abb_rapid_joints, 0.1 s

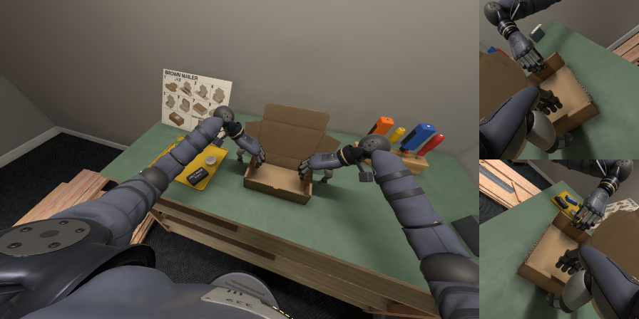R joints 47 29 -39 85 79 -86 -52, 543 -121 963, -1 0 -100, 2 100 0, 49, tips 15 14 124, 21 79 125, 4 79 126, -12 79 121, -27 82 109. L joints 44 27 -33 86 76 -90 -54, 540 128 965, 0 0 -100, -2 100 0, 50, tips 15 -14 124, 21 -79 125, 4 -79 125, -13 -80 121, -28 -82 109. Torso joints 766. Base. Head 19 49. Camera 125 25 1475, 62 22 -75, 33 -94 0
T_ROB_R: MoveAbsJ [47.0,28.8,-39.1,84.8,79.4,-86.3,-52.4], vmax, fine, tool0;
T_ROB_R: g_MoveTo 49.4;
T_ROB_R: Set_thumb [14.6,14.4,124.0];
T_ROB_R: Set_index [21.4,78.8,125.4];
T_ROB_R: Set_middle [3.6,78.7,125.6];
T_ROB_R: Set_ring [-12.5,79.5,121.4];
T_ROB_R: Set_little [-27.4,81.6,109.3];
T_ROB_L: MoveAbsJ [44.1,27.1,-33.5,86.3,75.9,-90.1,-53.6], vmax, fine, tool0;
T_ROB_L: g_MoveTo 49.8;
T_ROB_L: Set_thumb [15.2,-14.3,124.2];
T_ROB_L: Set_index [20.8,-79.2,125.3];
T_ROB_L: Set_middle [4.1,-79.0,125.1];
T_ROB_L: Set_ring [-12.6,-80.3,121.3];
T_ROB_L: Set_little [-27.9,-82.0,108.8];
Set_torso [766.1];
Set_base [0.0,0.0,0.0];
Set_head [19.2,48.7];

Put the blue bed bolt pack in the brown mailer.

T_ROB_R: MoveAbsJ [45.7,33.8,-34.6,93.3,81.1,-86.1,-44.9], vmax, fine, tool0;
T_ROB_R: g_MoveTo 49.3;
T_ROB_R: Set_thumb [14.7,14.5,124.0];
T_ROB_R: Set_index [21.3,78.9,125.3];
T_ROB_R: Set_ring [-12.5,79.7,121.4];
T_ROB_R: Set_little [-27.8,81.8,109.3];
T_ROB_L: MoveAbsJ [44.8,31.4,-29.9,90.4,78.9,-92.9,-49.9], vmax, fine, tool0;
T_ROB_L: Set_thumb [15.2,-13.9,123.7];
T_ROB_L: Set_index [20.8,-79.7,124.8];
T_ROB_L: Set_middle [4.2,-79.1,125.0];
T_ROB_L: Set_ring [-12.6,-80.4,121.2];
Set_base [-0.1,0.0,0.0];
Set_head [19.1,48.7];
